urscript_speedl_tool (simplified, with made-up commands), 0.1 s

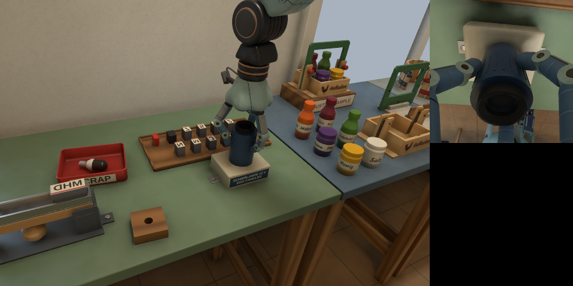R 84 360 566, -1 100 0, 100 1 1, 48, tips 0 -32 145, 31 9 145, -23 23 145. Base. Camera 453, 3 55 84, 100 -6 0

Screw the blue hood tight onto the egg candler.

speedl(in_tool([0.000, 0.000, 0.000, -0.03, 0.02, -0.10]), a=5)
rq_move(167)
set_thumb([0.000, -0.058, 0.011])
set_index([0.073, 0.023, 0.016])
set_middle([-0.060, 0.052, 0.016])
set_base([0.000, 0.000, 0.00])
